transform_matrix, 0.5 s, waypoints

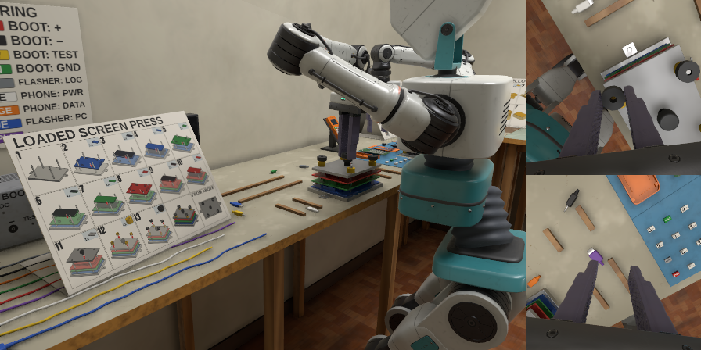R 341 -304 146, 0 0 -100, -78 -63 0, 40. L 290 70 134, 0 2 -100, 87 -50 -1, 29. Base. Camera -136 1072 390, 56 -78 -28, -82 -58 -1
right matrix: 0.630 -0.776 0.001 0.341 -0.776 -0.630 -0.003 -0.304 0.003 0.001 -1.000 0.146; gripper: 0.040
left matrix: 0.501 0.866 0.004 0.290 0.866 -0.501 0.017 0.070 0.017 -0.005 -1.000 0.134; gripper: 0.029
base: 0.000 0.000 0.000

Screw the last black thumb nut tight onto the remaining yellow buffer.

right matrix: 0.626 -0.780 0.004 0.341 -0.780 -0.626 0.001 -0.304 0.002 -0.004 -1.000 0.146
left matrix: 0.416 0.909 0.002 0.285 0.909 -0.416 -0.003 0.047 -0.002 0.003 -1.000 0.123; gripper: 0.022
